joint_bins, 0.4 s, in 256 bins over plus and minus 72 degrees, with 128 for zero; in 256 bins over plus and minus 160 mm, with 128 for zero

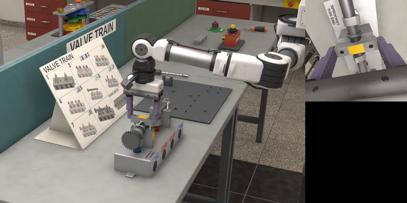R joints -89 94 83 83 -93 -97 98, 630 431 1021, 0 -1 -100, 100 -2 0, 72. Torso joints 687. Base. Camera 146 1753 1671, 30 -87 -39, -94 -34 3

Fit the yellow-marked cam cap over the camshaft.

128 126 129 129 130 130 128 143 128 128 128 128
